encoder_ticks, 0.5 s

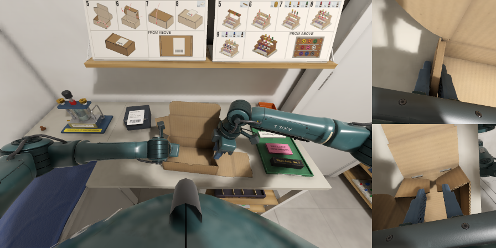R joints 68 42 -84 109 -105 79 -17, 410 -121 74, 0 16 -99, -99 11 2, 29. L joints 59 31 -93 111 -157 78 -100, 461 79 27, 57 -1 -82, -12 -99 -6, 13. Torso joints 456. Base. Head 0 46. Camera 110 0 545, 70 0 -72, 0 -100 0
2818,2526,1096,3292,859,2946,1850,29,2718,2405,993,3309,262,2941,915,13,456,0,0,2048,2048,2570

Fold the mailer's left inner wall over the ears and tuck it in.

2818,2526,1096,3293,857,2946,1851,29,2717,2405,992,3307,255,2942,918,13,456,0,0,2048,2046,2570
